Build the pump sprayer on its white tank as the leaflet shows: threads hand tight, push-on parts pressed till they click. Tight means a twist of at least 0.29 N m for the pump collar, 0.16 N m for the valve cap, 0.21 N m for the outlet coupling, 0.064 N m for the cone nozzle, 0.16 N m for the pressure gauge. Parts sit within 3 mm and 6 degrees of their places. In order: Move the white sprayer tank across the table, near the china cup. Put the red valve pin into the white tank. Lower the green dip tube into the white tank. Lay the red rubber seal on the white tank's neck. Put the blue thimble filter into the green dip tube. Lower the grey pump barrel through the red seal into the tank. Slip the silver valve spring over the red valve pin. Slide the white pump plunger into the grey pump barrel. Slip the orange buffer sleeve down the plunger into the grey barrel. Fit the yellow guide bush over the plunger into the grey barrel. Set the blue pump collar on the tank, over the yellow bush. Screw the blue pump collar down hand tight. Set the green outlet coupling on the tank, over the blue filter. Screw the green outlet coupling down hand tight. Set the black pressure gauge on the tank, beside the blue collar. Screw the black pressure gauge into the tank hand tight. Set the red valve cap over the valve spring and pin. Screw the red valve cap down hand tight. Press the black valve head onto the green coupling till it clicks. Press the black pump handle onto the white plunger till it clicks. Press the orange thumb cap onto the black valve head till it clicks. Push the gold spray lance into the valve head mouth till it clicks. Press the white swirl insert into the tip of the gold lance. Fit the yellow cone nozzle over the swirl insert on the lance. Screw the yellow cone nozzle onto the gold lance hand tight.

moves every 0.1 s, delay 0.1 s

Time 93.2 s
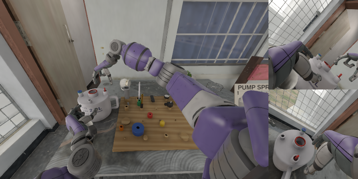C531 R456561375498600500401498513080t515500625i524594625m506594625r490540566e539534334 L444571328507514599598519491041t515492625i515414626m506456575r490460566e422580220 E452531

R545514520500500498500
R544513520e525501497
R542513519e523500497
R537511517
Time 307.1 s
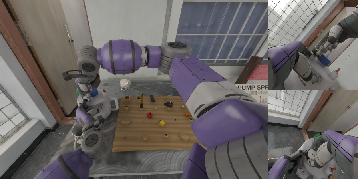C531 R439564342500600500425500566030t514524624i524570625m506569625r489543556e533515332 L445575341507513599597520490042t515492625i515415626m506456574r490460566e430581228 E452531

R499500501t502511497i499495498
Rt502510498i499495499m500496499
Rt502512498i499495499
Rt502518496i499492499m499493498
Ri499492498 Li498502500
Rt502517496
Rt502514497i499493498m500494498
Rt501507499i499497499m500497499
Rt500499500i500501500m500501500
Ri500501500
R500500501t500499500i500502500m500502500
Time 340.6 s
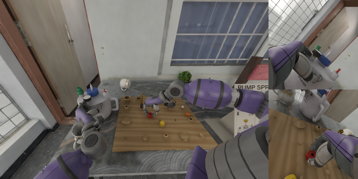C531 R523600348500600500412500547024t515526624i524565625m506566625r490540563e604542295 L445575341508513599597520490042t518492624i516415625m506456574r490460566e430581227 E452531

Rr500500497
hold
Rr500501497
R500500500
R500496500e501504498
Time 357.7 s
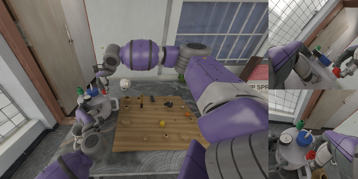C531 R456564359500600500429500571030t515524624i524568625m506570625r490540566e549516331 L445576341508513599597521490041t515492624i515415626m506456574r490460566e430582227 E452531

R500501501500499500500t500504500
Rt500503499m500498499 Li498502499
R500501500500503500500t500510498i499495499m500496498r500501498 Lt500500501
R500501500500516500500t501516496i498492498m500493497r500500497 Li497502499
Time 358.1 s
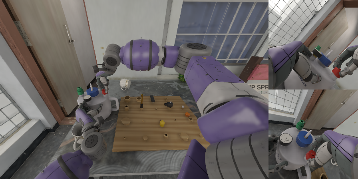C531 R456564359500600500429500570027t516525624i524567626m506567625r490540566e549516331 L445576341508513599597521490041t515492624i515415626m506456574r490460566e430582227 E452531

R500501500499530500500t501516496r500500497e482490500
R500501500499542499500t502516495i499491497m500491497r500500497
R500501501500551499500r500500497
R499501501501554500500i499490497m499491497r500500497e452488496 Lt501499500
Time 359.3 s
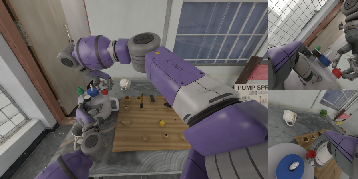C531 R456564359500600500584500554024t515527624i524566625m506566625r490542556e506510324 L445576341508513599597521489042t515492625i515414625m506456574r490460566e430582227 E452531

hold
Rt502512497i499493498m500494498
R500501500500500500500t501504499i500498499m500498499
Rt500499500i500501500m500501500
Rt500499500i500501500m500501500 Lt501499501
R499500500500499500500t500498500i500502500m500501500
Rt500498500i500502500m500502500
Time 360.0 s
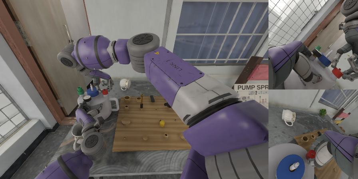C531 R456564359500600500584500555028t515525624i524568626m506568625r490543556e506510324 L445576341508513599597521490042t518492624i515415625m506456574r490460566e430582227 E452531

R500500501500498500500t500495500i500506500m500505500r500499502
R500501501500485500500t500496500m500505500r500499505 Lt501498500
R500501501500470500500i500503500m500503500r500498506
R500500501500458500500r500498506e537491509
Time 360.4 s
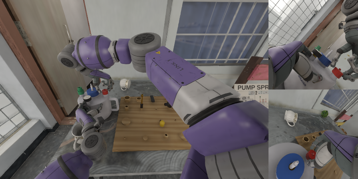C531 R456565359500600500578500563036t515522624i524573626m506573625r490542558e509510325 L445576341508512599597521489042t518492624i515415625m506456574r490460566e430582227 E452531

R500499501500450500500r500499505
R500500500500446500500
R500500500499446501500e552514511 Lt500498500
R500500500499446501500r500500501
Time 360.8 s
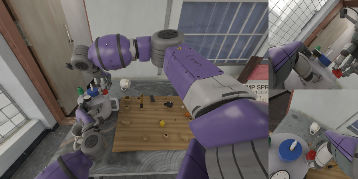C531 R456564359501600500506500600038t515521624i524574626m506574625r490540565e533510331 L445576341508513599597521489041t518492624i515415625m506456574r490460566e430581227 E452531

R500501501500449501500
R500501501500454500500e535511500
R500500501500463500500
R499499502500479501500
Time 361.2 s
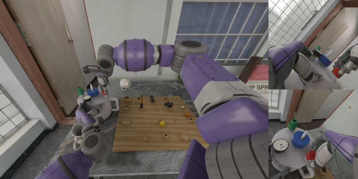C531 R456564359501600501438500578038t515521624i524574626m506574625r490540566e547515331 L445576341508513599597521489041t518492624i515414625m506456574r490460566e429582227 E452531

R500500502499493501500 Li497502500
hold
hold
hold
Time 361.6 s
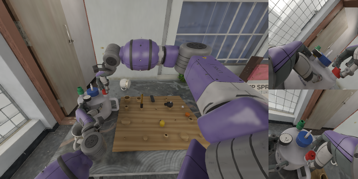C531 R456564359500600500429500570038t515521624i524574626m506574625r490540566e549516331 L445575341508513599597521489041t518492624i515414626m506456574r490460566e430582227 E452531

R500501501500500500500
R500501500t500504501i500494500m500495500
hold
R500501500t500504500i500494500m500495500
Rt500505500i500496500m500495500 Li498502499
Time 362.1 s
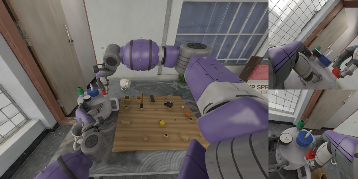C531 R456564359500600500429500570029t515524625i524568626m506569625r490540566e549516331 L445575341508512599597521489041t518492624i515414626m506456574r490460566e430582227 E452531

R500501500t500505498i499498499m500499499 Lt500499500
Rt501511497i499496498m500497498r500500497
R500500500500508500500t501516495i499493497m500494497
R500500500500523500500i499492498r500500497
R499500500500537500500m500493498r500500497e477489500
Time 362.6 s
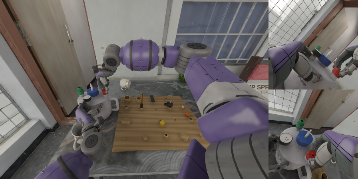C531 R456564359500600500432500574025t515527624i524566625m506567624r490540564e548516331 L445575341508513599597521489042t518492624i515414625m506456574r490460566e429582227 E452531

R499500501500547500500t502514497 Li498503500
R500500501500552500500r500500497e456486497
R500500500500555499500r500501497
R500500500500555499500
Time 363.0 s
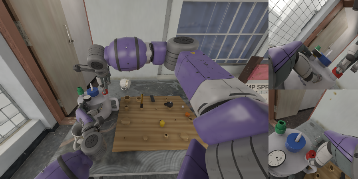C531 R457564359499600499503501600024t515527624i524566625m506567625r490540560e529510330 L445575341508513599597521489042t518492624i515415625m506456574r490460566e430582227 E452531

R500501500500553499500r500501497e450499490 Lt500498500
R500501500500550499500
R500501500500542499500e461499487
R500501499501529499500r500501499 Li497502500
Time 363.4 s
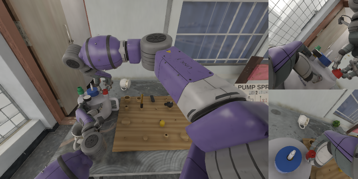C531 R457564359500600499567501575024t515527624i524566625m506567625r490541557e514510327 L445575341508512599597521489042t518492624i515415625m506456574r490460566e430582227 E452531

R500500499501512500500
R500500500500503500500
hold
hold
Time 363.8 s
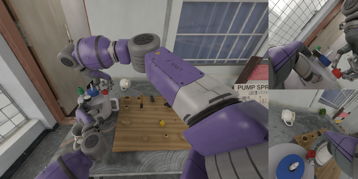C531 R456565359500600500584500554024t515527624i524566625m506567625r490542556e506510324 L445576341508513599597521489042t517492624i515414625m506456574r490460566e429582227 E452531

Rt500507498i499496499m500497499
R500501500500500500500t500499500i500499500m500499500
Ri500501500m500501500
R499500500500499500500t500499500i500502500m500502500
Rt500498500i500502500m500502500 Lt501497500
R500500501500498500500t500497500i500503500m500503500
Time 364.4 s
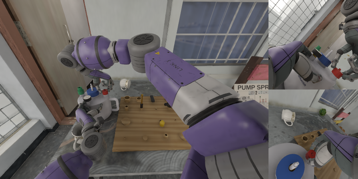C531 R456565359500600500584500555028t516526624i524569625m506569625r490542556e507510324 L445576341508512599597521489042t517492624i515415625m506456574r490460566e429582227 E452531

R500501501500485500500t500496500i500504500m500503500
R500501501500470500500m500502500r500499502 Li498503500
R500500501500458500500t500498500m500501500r500499505e536492509
R500499501500449500500m500501500r500499505
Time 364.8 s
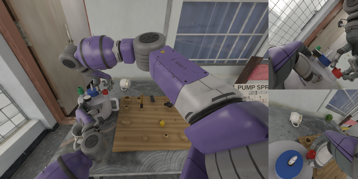C531 R457565359500600500569500572035t515522624i524572625m506572625r490542556e512509326 L445576341508512599597521489041t518492624i515414625m506456574r490460566e430582227 E452531

R500500500499447500500t500499500r500499506
R499500500499447501500r500499505
R500501501500447501500
R500500501500448501500r500500502
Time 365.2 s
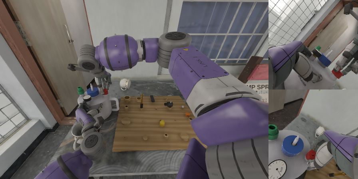C531 R456564359501600500496500600037t515521624i524573625m506573625r490540564e533509330 L445575341508513599597521489041t518492624i515415626m506456574r490460566e429582227 E452531

R500500501500453500500
R500500501500462501500r500500501
R500501502499479501500
R500501502499494501500
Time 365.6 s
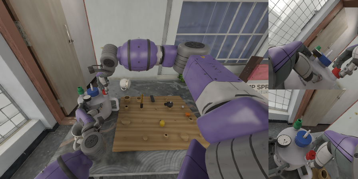C531 R457564359500600501430499571037t515521624i524573625m506573625r490540566e549516331 L445575341508513599597521489041t518492624i515415626m506456574r490460566e429582227 E452531

hold
hold
Rt500502500i500497500m500498500
Rt500504500i500495500m500495500
hold
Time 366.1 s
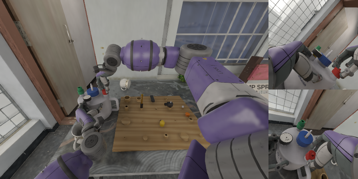C531 R456564359499600500428500570036t515521624i524572625m506573625r490540566e549517331 L445575341508513599597521489041t518492624i515415626m506456574r490460566e429582227 E452531

R500501500500500499500t500504500i500495500m500495500 Li498502499
Rt500499500i499500500m501500500
R499500500500503500500t500503499i499498499m500499499r500500499
R499500500500516500500t500510498i499496499m500496499r500500497e492494500
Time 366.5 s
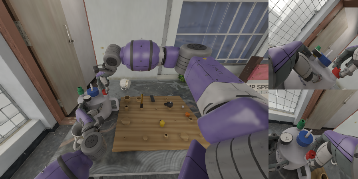C531 R457564359500600500428500570028t515524624i524567625m506568625r490540566e549517331 L445575341508513599597521489041t518492624i515414625m506456574r490460566e430582227 E452531

R499500500500530500500t501517496i499492498m499492497
R499501500500543500500i499492498r500500497e472485499 Li498503500
R500501501500551500500i499492498m500492497r500500497
R500501501500554499500
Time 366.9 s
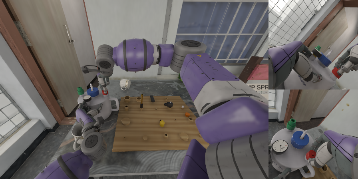C531 R456564359500600500472500596024t514527624i523566625m506567624r490540562e537511331 L445576341508513599597521489041t518491624i515414625m506456574r490460566e429582227 E452531

R500501500500555499500t503515496m500492498r500500497e449493494 Lt500498500
R500501500500555499500
R500501500500553499500r500501497e451501489 Li497503500
R500501499500546499500e457499487
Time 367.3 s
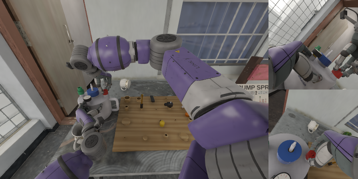C531 R457565359499600499543501590024t515527624i524565625m506566625r490540559e521510329 L445576341508513599597521489041t518492624i515414625m506456574r490460566e430582227 E452531

R500501499500537499500
R499501500500521500500i499492498r500501498e482502493
R499501500 Li498503500
hold
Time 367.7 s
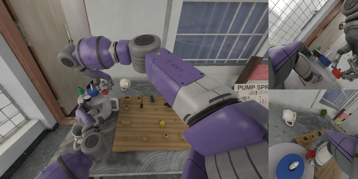C531 R457565359500600500584500554024t516527624i524566625m506566625r490542557e507511325 L445575341508512599597521489042t517492624i515414625m506456574r490460566e430582227 E452531

hold
Rt501511497i499494498m500494498r500501500
R500501500500500500500t500504499i500498499m500498499
Rt500499500i500501500m500501500r500499500
R499501500500499500500t500499500i500501500m500501500r500499500 Lt501497501
Rt500498500i500502500m500502500
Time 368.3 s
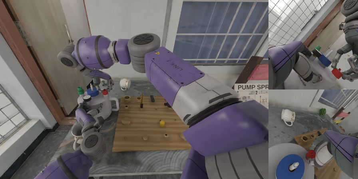C531 R457564359500600500584500554026t515526624i524567625m506568625r490542556e507510324 L445575341508512599597521489041t518492624i515415625m506456574r490460566e429582227 E452531

R500500501500498500500t500498500i500502500m500502500
R500500501500485500500t500496500i500504500m500504500
R500500501500469500500t500497500m500503500
R500500501500456500500i499503500m500503500r500499504e537490509
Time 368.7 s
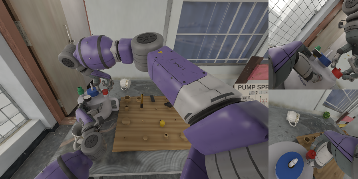C531 R457564359500600500574500567033t515523624i524571625m506571625r490542556e509510325 L445575341508512599597521489041t518492625i515415626m506456574r490460566e430582227 E452531

R500500501500450500500t500498500r500499505 Lt500498500
R500501500500447500500r500499505
R500501500500446500500r500499506
R500500501499447501500t500499501
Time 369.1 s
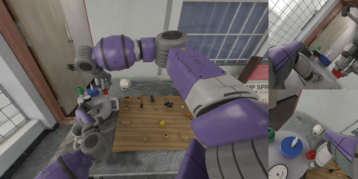C531 R456565359501600500496500600037t515521624i523573625m506573625r490540562e533509330 L445576341508513599597521489041t518492625i515415626m506456574r490460566e429582227 E452531

R500500501499448501500r500500504 Lt500498499
R500500501500453501500
R500500501500462501500
R500500501500478501500
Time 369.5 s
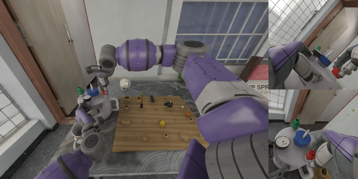C531 R456565359500600501437500578038t515520625i523573625m506573625r490540566e546515331 L445576341508513599597521489041t518492624i515415626m506456574r490460566e429582227 E452531

Lt499498500
hold
R499501501
Rt500504500i500498500m500497500
Rt500506500i500496500m500495500
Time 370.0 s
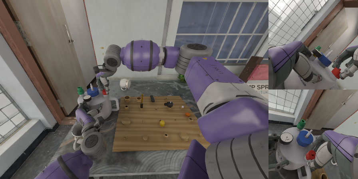C531 R456565359500600501428499569037t515520625i523573625m506573625r490540566e549517331 L445576341508512599597521490041t517492624i515415626m506456574r490460566e430582227 E452531

R500500501t500506500m500495500
R500500501499500499500t500505500i500496500m500495500
Rt500500499i500496500
R500500501500500500500t500505499i500499500m500499500
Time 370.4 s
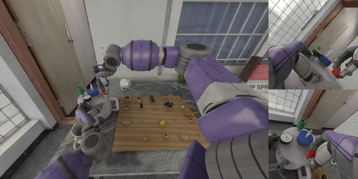C531 R456565359500600500428500569028t515525625i523567625m506567626r490540566e549516331 L445576341508512599597521490041t517492624i515415626m506456574r490460566e430582227 E452531

R500501500500503500500t500512497i500498499m500496498r500500498 Li498502499
R500501500500516500500t501518495i499495498m499494497r500500497 Lt500497501
R499501501500531500500t501518495i499494498m499493497e483490500
R499500501500543500500t501514497i499495499r500500497
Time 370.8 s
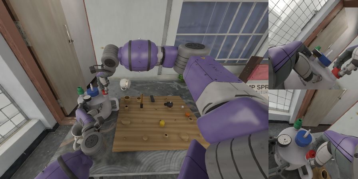C531 R456565359500600500441500580025t515528624i523567625m506568625r490540564e548516331 L445576341508513599597521489041t517492624i515414625m506456574r490460566e430582227 E452531

R500500500500551500500t501511497i500496499m500493498r500500497e459485498 L499503500i498503500
R500501500500554500500t501513497i500495499m500492498
R500500500500555499500t501515496i499494499m500491497r500500497 Lt500498500
R500501500500554499500t501516496i499493499e448496491
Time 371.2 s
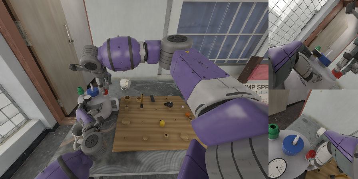C531 R457565359499600499512501599025t515528624i524567625m506568625r490540561e532511331 L445575341508512599597521489041t517491625i515414625m506456574r490460566e430582227 E452531

R500501500500553499500r500501497
R500501500500547499500e456499487
R500501500500538499500 Lt500498499
R500500499501521499500r500501499
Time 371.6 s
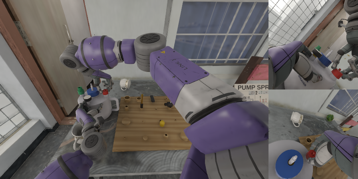C531 R456565359500600500581500559024t515528624i524567625m506568625r490541557e508511325 L445576341508513599597521489041t517492625i515415625m506456574r490460566e430582227 E452531

R500501499500507500500
R500501500t501514496r500501499
R500501501500499500500t501513496i499494498r500501499
Rt500510498i499495499m500494498
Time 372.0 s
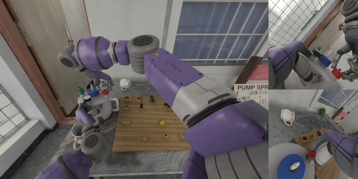C531 R456565359500600500585500553024t515528624i524567625m506568625r490542556e506511324 L445576341508513599597521489042t517492624i515415625m506456574r490460566e430582227 E452531

Rt500504500i500499500m500498500 Li497502500
R500500500500500500500t501500500i500501500m500501500r500499501
Rt500499500i500502500m500501500
R500501500500499500500t500499500i500502500m500502500 Lt500497501
Rt500498500i500502500m500502500
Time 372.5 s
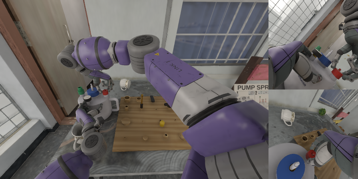C531 R457565359500600500584500554029t516526625i524569625m507570625r490542557e507511325 L445576341508512599597521489042t517492624i515415625m506456574r490460566e430582227 E452531

R500500501500497500500t500494500i500505500m500505500r500500501
R499500501500485500500i500504500m500503500r500499505e512492502
R499500501500469500500r500499505
R500500501500456500500t500499500r500499506
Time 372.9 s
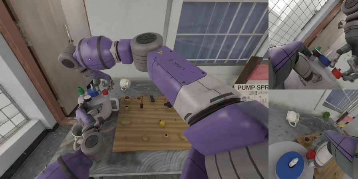C531 R456565359500600500574500567038t516520625i524573625m507573626r490541560e509510325 L445576341508512599597521489041t517492625i515415625m506456574r490460566e430582227 E452531

R500500501499449500500r500499505
R500500500499446500500
R500501500500446501500
R500500501500447501500 Lt501498500
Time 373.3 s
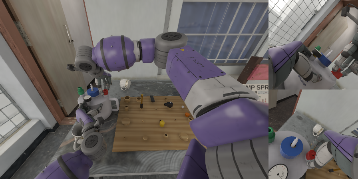C531 R456565359501600500506500600038t516520625i524573625m507573626r490540566e527509330 L445576341508512599597521489041t517491625i515414625m506456574r490460566e430582227 E452531

R500500501500448501500
R500501501499454500500
R500500501499462500500
R499500501500478501500 Li498503500
